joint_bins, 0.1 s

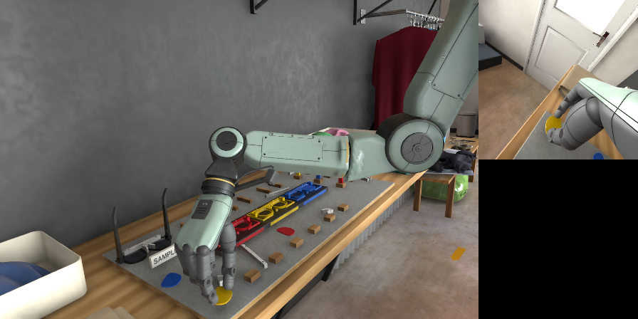R joints -57 18 79 36 -84 -58, 247 507 54, -13 -6 -99, -47 88 1, 14, tips 20 32 149, 21 78 151, 8 53 80, -13 49 72. Torso joints 758. Base. Camera -265 715 436, 86 -44 -26, -47 -88 -5

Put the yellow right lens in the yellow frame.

128 128 128 128 128 128 0 128 128 128 128 128 128 128 129 128 128 128 127 128 128 128 128
